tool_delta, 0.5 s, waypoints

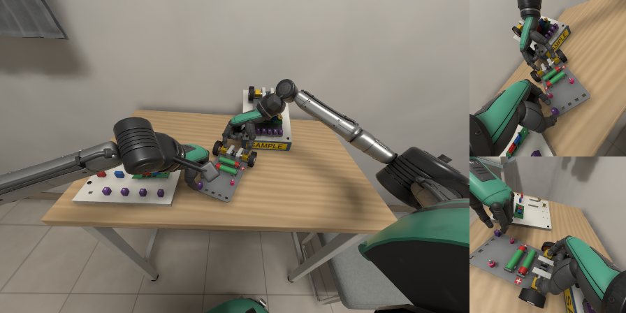R 30 353 414, -12 94 -31, -93 0 36, 37, tips 16 11 124, 15 83 125, 6 43 75, -10 40 66, -21 39 59. L -70 354 277, 1 100 2, -37 2 -93, 13, tips 15 -27 125, 15 -66 126, 7 -44 73, -10 -40 66, -22 -39 57. Base. Head -24 34. Camera 1254, 5 69 72, 100 -7 0

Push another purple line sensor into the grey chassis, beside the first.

R497499510499501500498t495501500i501499500m500500499r499500499l500500500 L421540458499500484501t500500500i500500500m500500500r500500500l501500502 B500500501 E501500
